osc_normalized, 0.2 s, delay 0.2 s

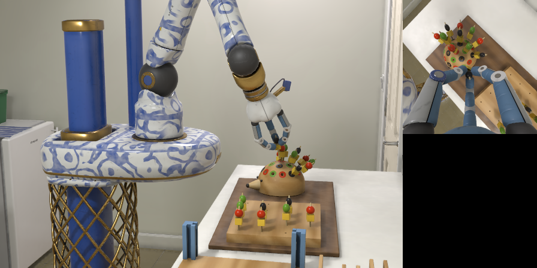R 412 -127 167, 28 43 -86, 33 -88 -33, 12, tips 0 -14 147, 9 6 146, -14 8 147. Base. Camera 558 -1656 503, -22 96 -20, 98 22 -1

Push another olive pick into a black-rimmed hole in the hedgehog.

[0.005, 0.027, -0.049, 0.004, -0.002, 0.010, 1.00, 0.000, 0.000, 0.000, 0.000, 0.000, 0.000, 0.000, 0.000, 0.000, 0.000, 0.000, 0.000]
